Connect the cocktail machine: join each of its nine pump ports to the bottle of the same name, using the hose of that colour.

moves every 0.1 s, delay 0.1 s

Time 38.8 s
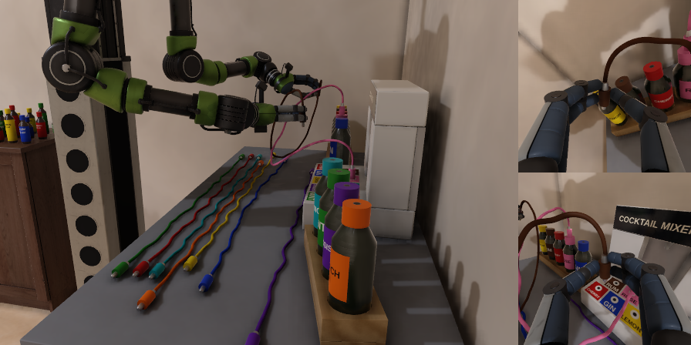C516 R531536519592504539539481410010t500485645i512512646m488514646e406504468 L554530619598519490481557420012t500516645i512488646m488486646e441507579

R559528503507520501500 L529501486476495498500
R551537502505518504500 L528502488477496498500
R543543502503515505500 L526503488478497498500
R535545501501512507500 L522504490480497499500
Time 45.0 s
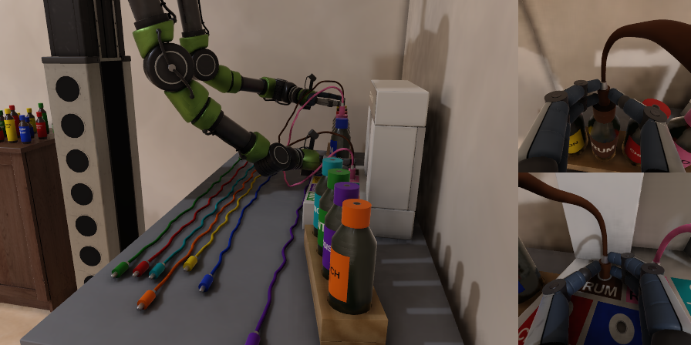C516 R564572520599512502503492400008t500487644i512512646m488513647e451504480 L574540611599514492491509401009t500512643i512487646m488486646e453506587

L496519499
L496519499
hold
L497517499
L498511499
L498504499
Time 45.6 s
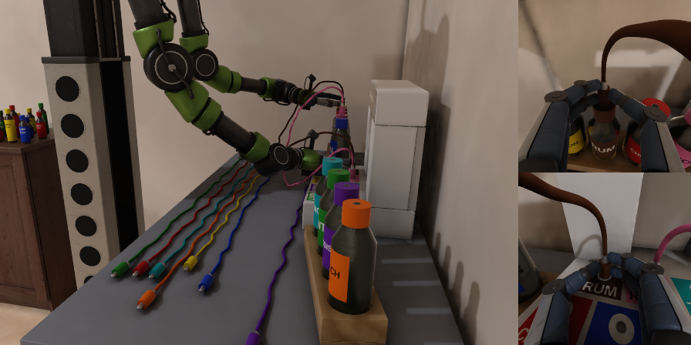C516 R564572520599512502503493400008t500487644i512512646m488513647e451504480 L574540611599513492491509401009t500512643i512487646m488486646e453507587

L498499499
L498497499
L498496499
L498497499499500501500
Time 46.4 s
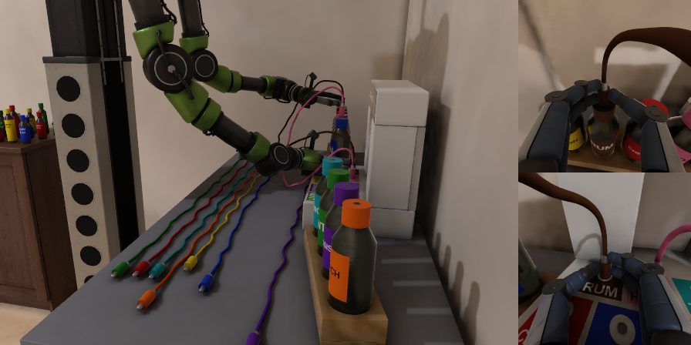C516 R564572520599512502503492400008t500487643i512512646m488513647e450505479 L574540611598517492491507401008t500512643i512488646m488486646e451507586

R498498499i500475487m500473486 Lt500471483m500526487
R496498499t500523488i500482491m500480490 L498498499t500479489i500519491m500519491
R492497499t500507497i500496497m500494496 L497498499t500494498i500505497m500506497
R487496499500499501500t500494502i500506501m500504500 L494497500t500506502i500495500m500496500
R481494499t500492502i500507501m500505500 L490496500t500508502i500493500m500495500
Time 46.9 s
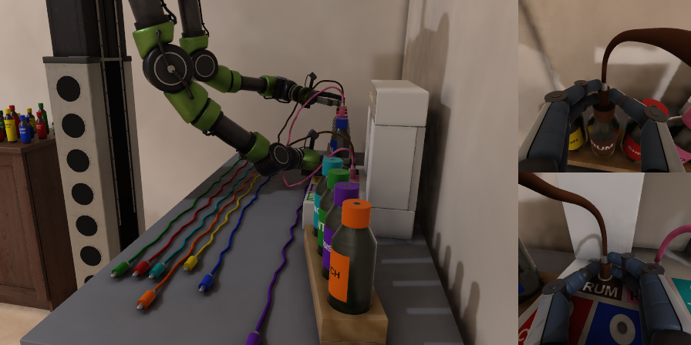C516 R564571520599512502503492400009t500487644i512512646m488514647e449505479 L574540611598517492491507401009t500513643i512487646m488486646e451507586

R474493498500499503500t500492502i500507501m500505500 L485495500500499501500t500508502m500495500
R472493498500498504500t500495501i500504500 L480495501500499503500
R472492498500498506500t500499500i500501500m500501500 L477494501501498505500t500501500i500499500m500499500
R472492498500497507500 L473493502501498507500
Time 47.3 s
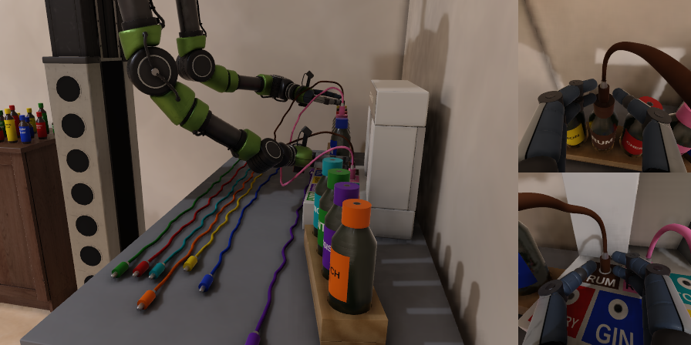C516 R558569520599514504505492400023t500479646i512519647m488519646e440506476 L570538612598518492491507401023t500521645i512481646m488481646e449507585

R473492498500497507500t500501500 L471491502502497509500t500499500
R474492498500497507500 L468490502502497511500
R475493497499497507500 L466489502502496512500
R475493498499497507500 L465489502502496514500
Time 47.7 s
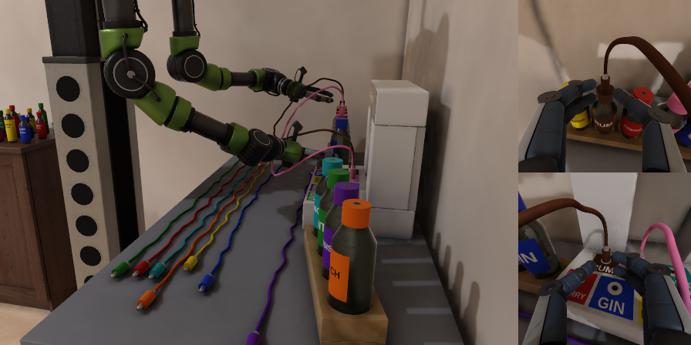C516 R550568519597522507508493401022t500480646i512519646m488519647e429507472 L562536613596526495493508401023t500520645i512481646m488481646e442507580

R476493498499497507500 L465490502503496515500
R476493498499497508500 L465490502503496516500
R475493498499497508500 L464490502504496516500
R474493498499497509500 L464490503504496516500
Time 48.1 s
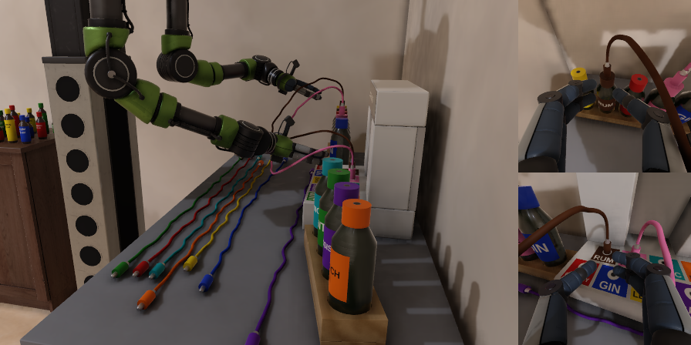C516 R543566519595529510512492401022t500480646i512519646m488519647e421507469 L552534613591541500495510401023t500520645i512481646m488481646e436507575

R472493498499497509500 L463490503505497516500
R469492499499496510500 L464491503505497516500
R467492499499496510500 L464491503505498516500
R464491498498495512500 L464492503505498516500
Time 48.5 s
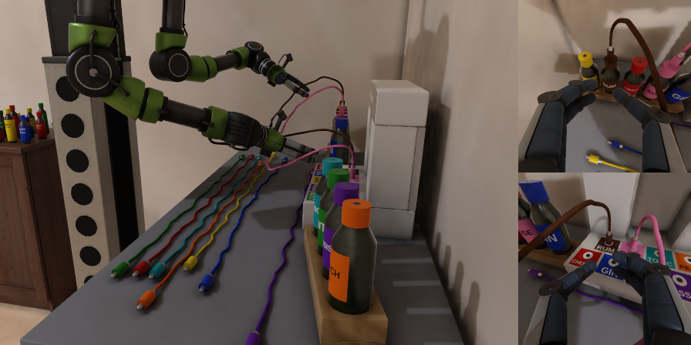C516 R534564519591539512517493402022t500480646i512519646m488519647e413506465 L541531614583555505497514401023t500520645i512481646m488481646e432506570

R461492498498495513500 L465492503505499516500
R460492498497495513500 L467493503505499516500
R461493498497495513500 L471493502504500514500
R467493498498496511500 L476495501503500512500
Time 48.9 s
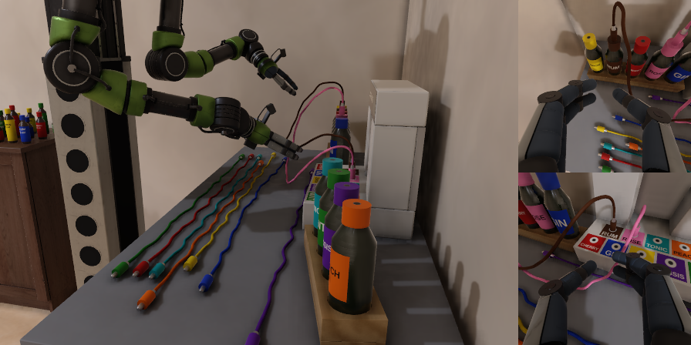C516 R523562518585550516523493403022t500480646i512519646m488519647e404504462 L530529615573568510496518402023t500520645i512481646m488481646e430505568

R473495498498496509500 L482496501503500509500
R483496499 L488498501
hold
R496499500
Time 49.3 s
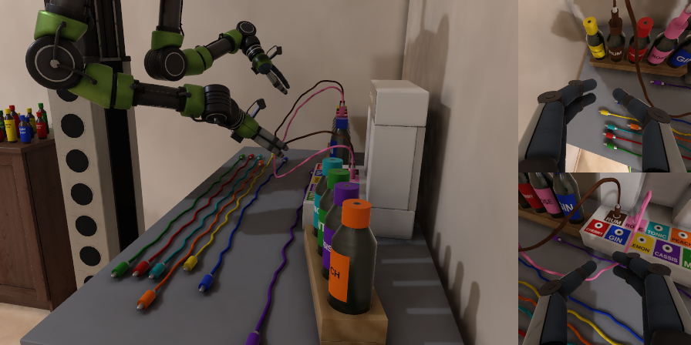C516 R514560518579559518527493404022t500480646i512519646m488519647e399501459 L523528616565575512494521402023t500520645i512481646m488481646e430505567

hold
hold
hold
hold
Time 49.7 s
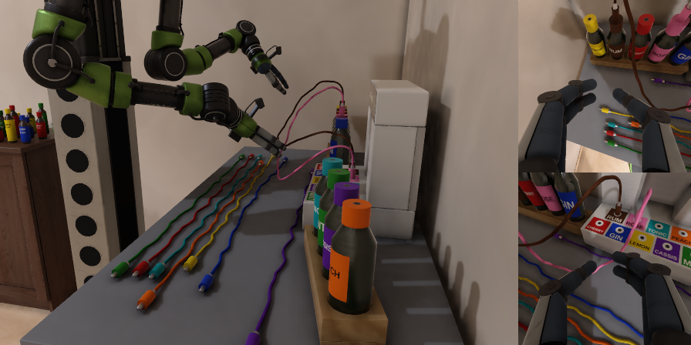C516 R513560518578560518528493404022t500480646i512519646m488519647e398501459 L523528616564576512494521403023t500520645i512481646m488481646e430505567

L500499500
hold
L501500500
hold
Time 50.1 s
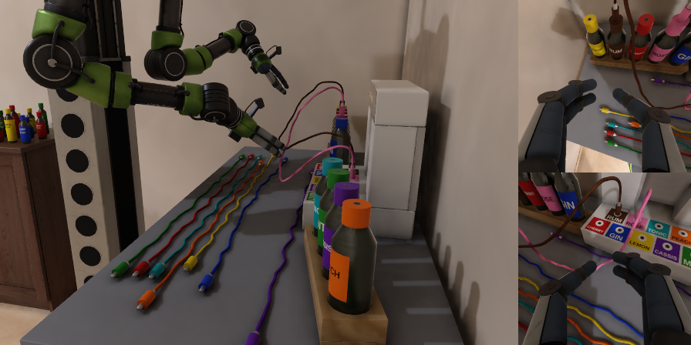C516 R513560518578560519528493404022t500480646i512519646m488519647e398501459 L523528616564576512494521403023t500520645i512481646m488481646e430505567

L500500499
hold
hold
hold
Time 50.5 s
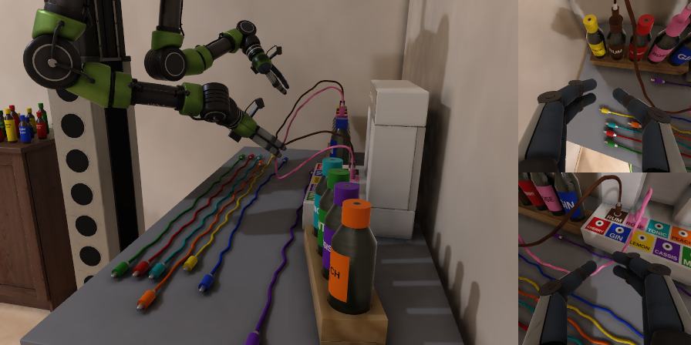C516 R513560518578560519528493404022t500480646i512519646m488519647e398501459 L523528616564576512494521403023t500520645i512481646m488481646e430505567

hold
hold
hold
hold
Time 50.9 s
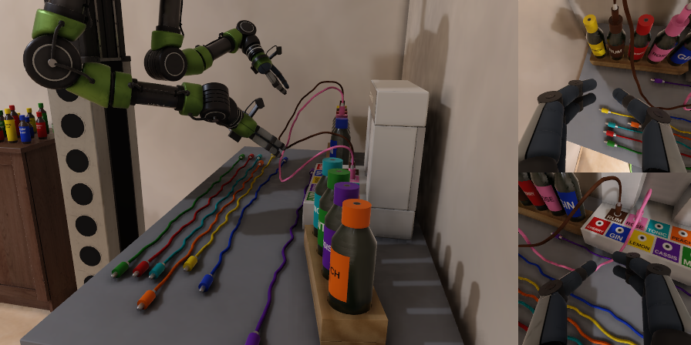C516 R513560518578560519528493404022t500480646i512519646m488519647e398501459 L523528616564576512494521403023t500520645i512481646m488481646e430505567

hold
hold
hold
R497504492497498502500 L497506499503504502500
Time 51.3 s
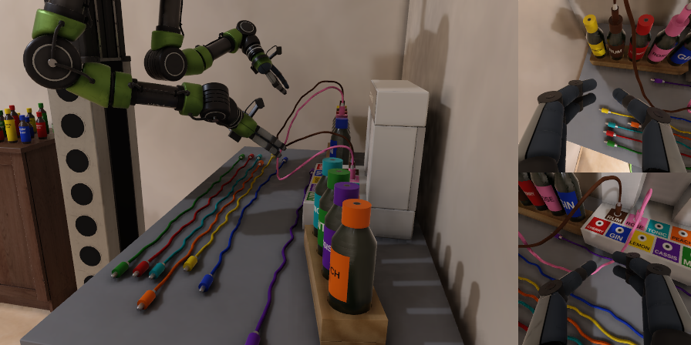C516 R513560518578560519528493404022t500480646i512519646m488519647e398501459 L523528616564576512494521403023t500520645i512481646m488481646e430505567

R495509482494495504500 L494513498506508503500
R492514472490492506500 L491520497509512505500
R490517464487490507500 L488525497511515506500
R488519458485488508500 L487528497513517507500
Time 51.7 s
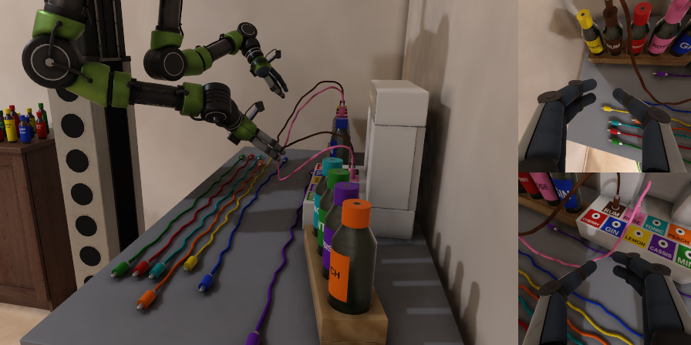C516 R512563513575564519533488406022t500480646i512519646m488519647e397501461 L521532615563577512485527405023t500520645i512481646m488481646e429505567

R487520453484487510500 L486529497514519508500
R486521450483487511500 L487530497514520509500
R485520447483486512500 L487530498513521509500
R483520444483486512500 L487530499513521510500
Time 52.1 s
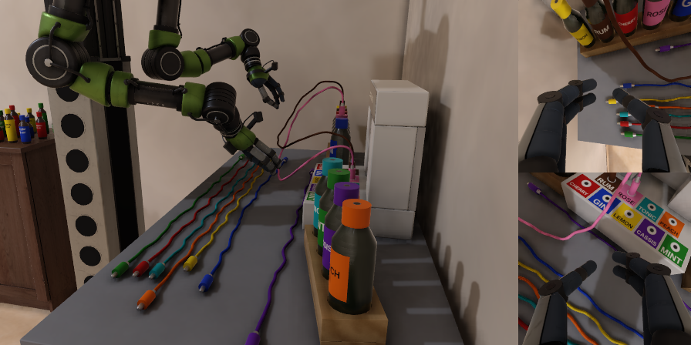C516 R508569499566573517547477415022t500480646i512519646m488519647e396501469 L517541614559580511465538415023t500520645i512481646m488481646e428505567

R482519441484485513500 L486530499513521510500
R479518439484485514500 L486529500512521510500
R478516437484485514500 L486529500512521509500
R474514436485485514500 L486528500511521509500
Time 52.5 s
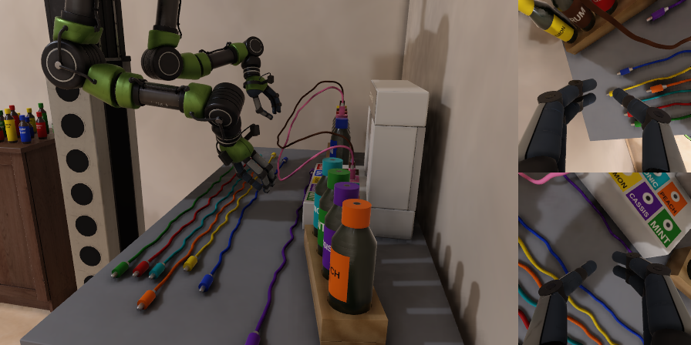C516 R502575481553583513563471428022t500480646i512519647m488519647e400503476 L513550614552585510443543430023t500520645i512481646m488481646e427505568

R471513435485485514500 L486527500511522510500
R467511435486486514500 L485527500510522510500
R464509436487487513500 L486526501510522511500
R461507437487488512500 L486526502510522510500
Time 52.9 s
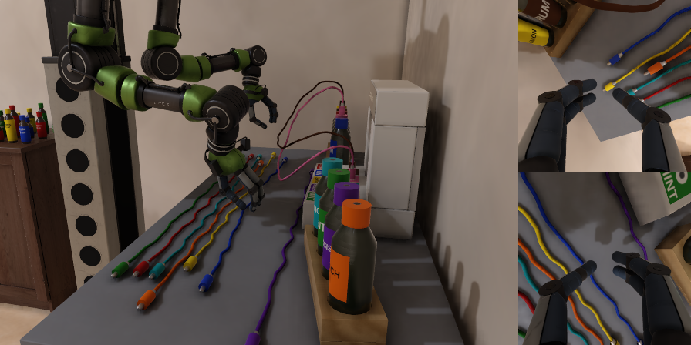C516 R495579464541591509576471442022t500480646i512519647m488519647e407504481 L510558614547588508427544448023t500520645i512481646m488481646e426505569

R457505439488489512500 L487525502510522511500
R455503441488489511500 L488525503509522511500
R453502442488489511500 L490525504508522511500
R453501444489489511500 L491524504507522512500
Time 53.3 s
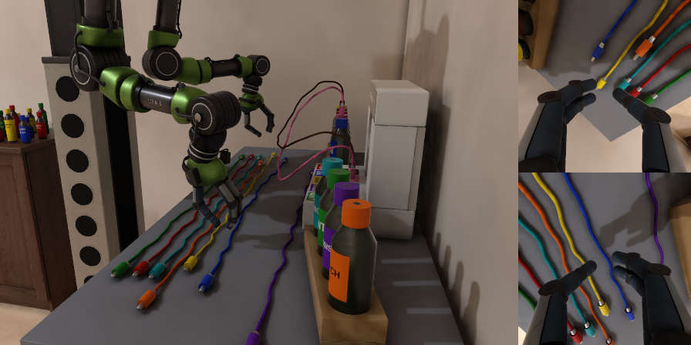C516 R480581443528596501587475457022t500480646i512519647m488519647e411505484 L505567615538592507411538474023t500520645i512481646m488481646e426505570

R453501446489490511500 L492524505507522512500
R454500449490490510500 L493523505507522513500
R456500453491491510500 L495522505506521513500
R461500459492491509500 L496520505506520512500
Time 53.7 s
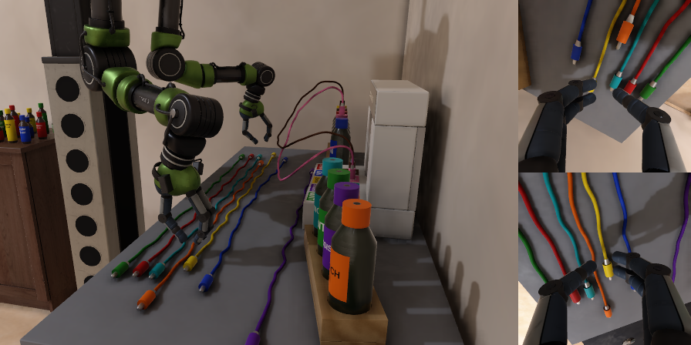C516 R466581426519598494593480469022t500480646i512519647m488519647e415505486 L503575616527596506404527499023t500520645i512481646m488481646e428506573

R467501466493493508500 L497518504505518511500
R475501474495494506500 L498514503504514509500
R482500480496496505500 L498511502503511507500
R488499488 L498507501501507505500
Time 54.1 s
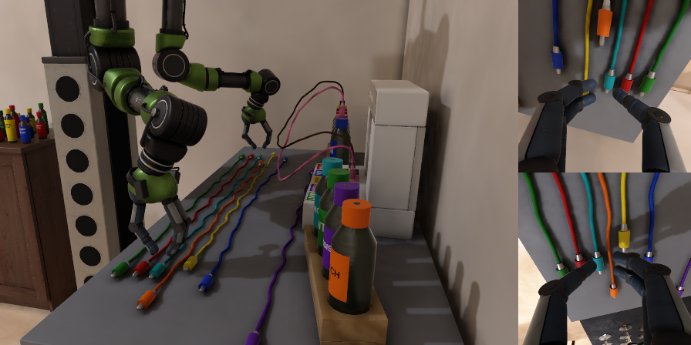C516 R457582417512599489596486476022t500480646i512519647m488519647e418505487 L502580617518598507403517516023t500520645i512481646m488481646e432506576

R494499493
R497500497
hold
hold
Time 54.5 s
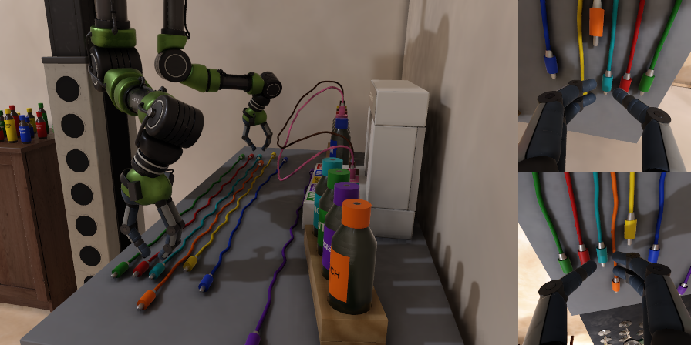C516 R454582413510599488597488478022t500480646i512519647m488519647e419506486 L501582618514599507403512522023t500520645i512481646m488481646e433507576

hold
hold
hold
hold
R500500501
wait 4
R502507503500500501500 L501507498501500501500
R504514505500500503500 L502514495501500503500
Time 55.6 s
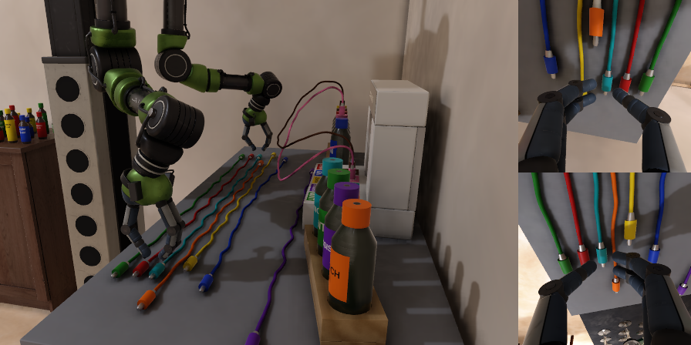C516 R454582414509599487597488478022t500480646i512519646m488519647e419506486 L501582618514599507403512522023t500520645i512481646m488481646e433507576

R504519505501500504500 L502519495501500504500
R503518503501501504500 L502519497501501504500
R503513501 L503513498
R505507499 L504507499
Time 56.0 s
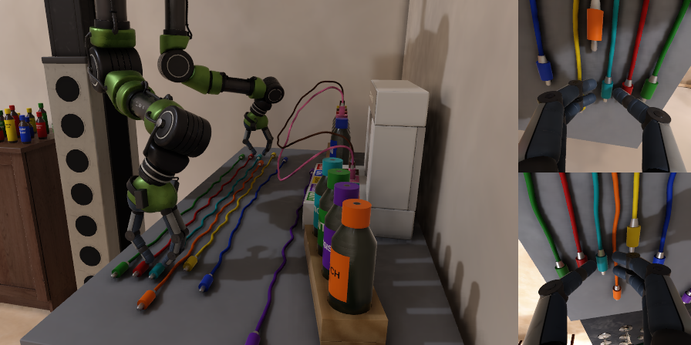C516 R455586415506599488597491478022t500480646i512519647m488519647e419506484 L502586616511599508403509522023t500520645i512481646m488481646e435507578

R507503499500500501500 L505503498500500501500
R508501498 L506501499
R505502499 L503501499
R501503500 L500503500
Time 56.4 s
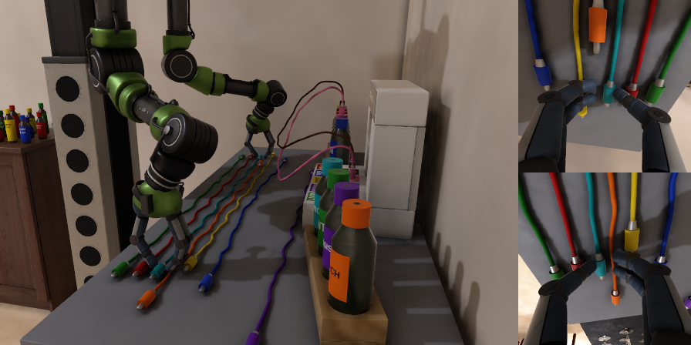C516 R457588415504599488597493477022t500480646i512519647m488519647e421506482 L503588616509599509403507523023t500520645i512481646m488481646e438507579

R499506500 L498506500
R498509500 L498509500
R499509500
hold
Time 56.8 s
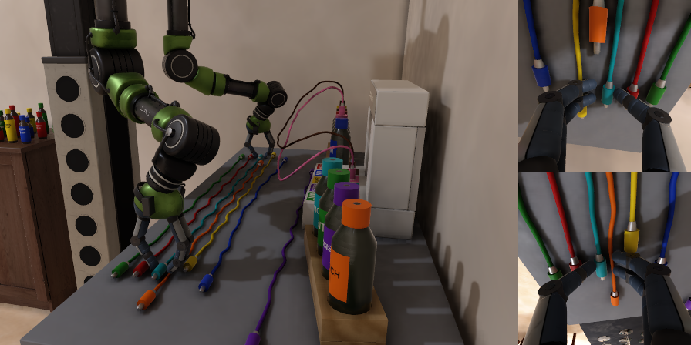C516 R457589415504599488597493478022t500480646i512519647m488519647e421506481 L503589616509599508403507523023t500521645i512481646m488481646e438507579

hold
hold
R500503500t500504500i500496500m500496500 L500502500t500496500i500503500m500504500
Ri500495500m500495500 L500503500i500504500
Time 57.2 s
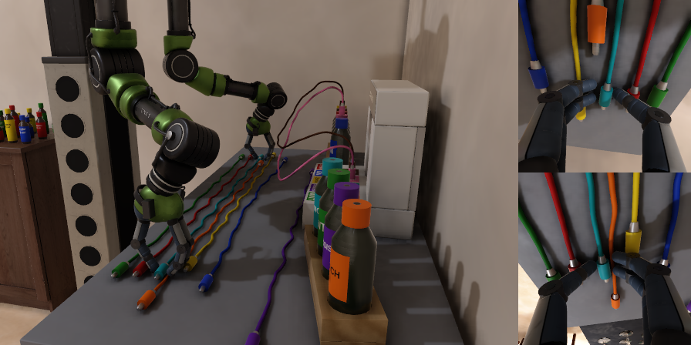C516 R457590415504599488597493478022t500480645i512519646m488519647e421506481 L503590616509599508403507523023t500520645i512481646m488481646e438507579

Rt500504500m500495500 Lt500496500m500504500
Rt500504500i500495500m500495500 Lt500496500i500504500m500504500
Rt500499500i500495500m500495500 Lt500496500i500504500m500504500
Ri500495500m500499500 Lt500501500i500504500m500499500
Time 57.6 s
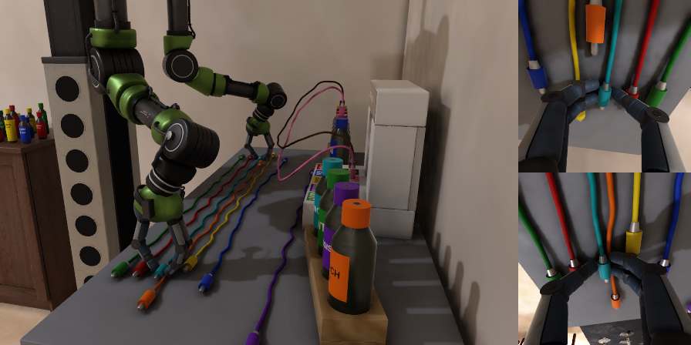C516 R457590415504599488597494478016t500482645i512516647m488515647e421506481 L503590616509599508403506523017t500518645i512484646m488484646e439507579

R501504500i500494499m500500499 Li500504500m500499500
Ri500494499 Li500504500
Rt500499500i500494499 Lt500498500i500501500m500502500
R499503500t500502500i500497499m500497500 L500502500t500493498i500503498m500506498
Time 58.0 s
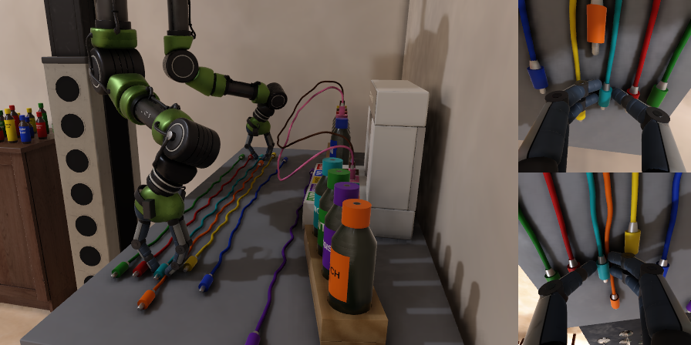C516 R457590414504599488597493478016t500480645i512513647m488514647e421507481 L503590616508599508403506523015t500518645i512488647m488484647e439507579

R499499501500500499500t500507498i500494497m500494498 L500498500500500499500t500489497i500506497m500509497
R499494501500500498500t500511496i500491496m500491497 L500493499500500498500t500489496i500507497m500509497
R499488503499500497500t500511496i500490496m500491497 L499486497500500497500
R499482504499500497500 L497481496499500496500i500507497
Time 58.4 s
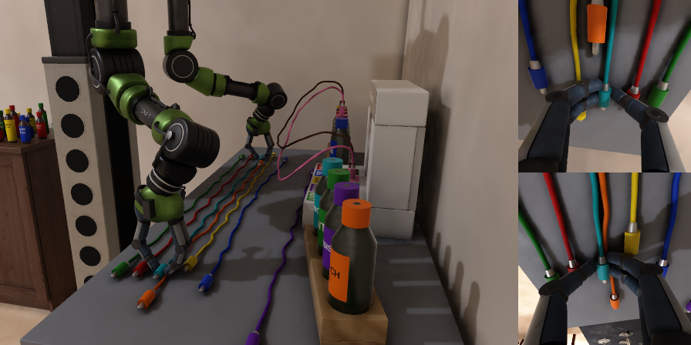C516 R457590415505599488597493478012t500482644i512511646m488512646e421507481 L503590616509599508403507523011t500515644i512489646m488486646e438507579

R499479506499500496500t500507498i500494498m500493498 L496479494499500496500
R499480507t500506498i500496498m500495498 L496480493499500496500
R500485506499500497500 L497486494
hold
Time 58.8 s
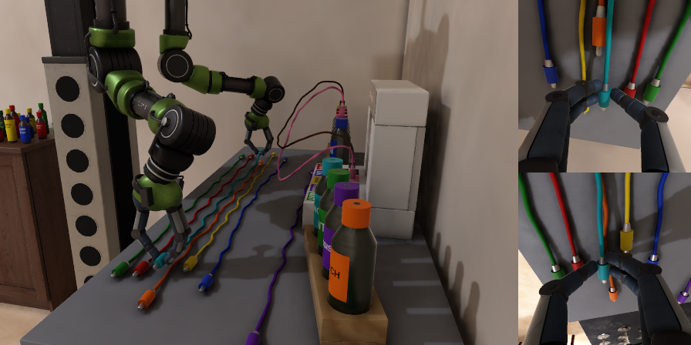C516 R457585416508599488597490478011t500483644i512509646m488512646e419506485 L503585615512599508403510523011t500515644i512489646m488486646e434507577

R500497502500500499500
hold
hold
hold
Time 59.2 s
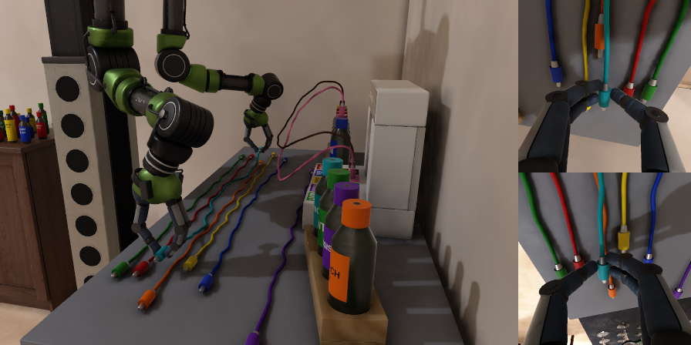C516 R458583417510599487597488478011t500483644i512510646m488512646e417505486 L503583613514599508403512523011t500515644i512489646m488486646e432507577

R506492501500501496500 L497489500496502497500
R513485502501502491500 L495478499492504494500
R521476502501504486500 L494465497488507490500
R526471501502505482500 L495458495486508488500
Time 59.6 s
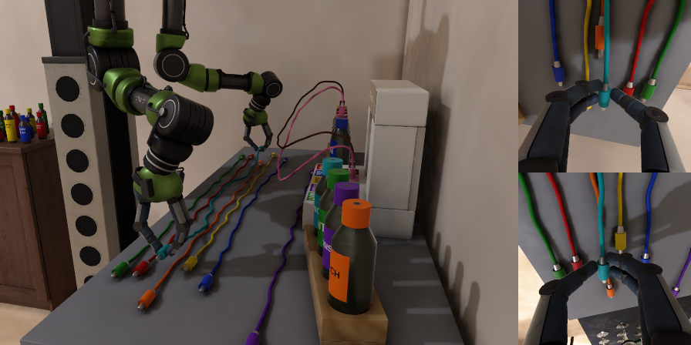C516 R459581417512598487596485477011t500483644i512510646m488512646e417505486 L502580613516599505404515524011t500515644i512489646m488486646e431506576

R528467500502505481500 L499453492484508485500
R530466499502505480500 L504450489483508484500
R529465497501505480500 L511449485483508482500
R529465495501505480500 L516450481483507481500
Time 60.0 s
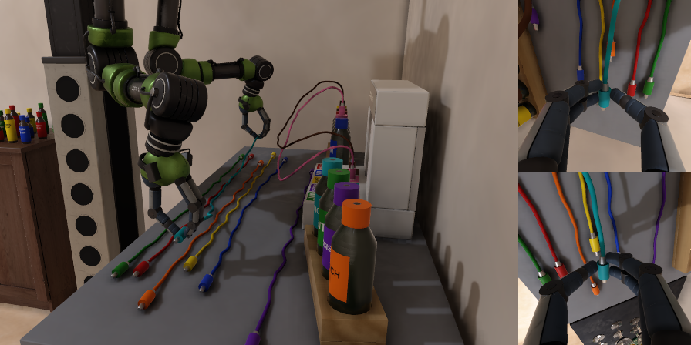C516 R468572417530595488590468472011t500483644i512510646m488512646e417505488 L502567611530595487409532527011t500515644i512489646m488486646e426505571

R527466493500505481500 L521452477483507480500
R526467492500505481500 L523454473483506480500
R524467492500505482500 L525455469482507481500
R523468492500505482500 L525457465482507481500
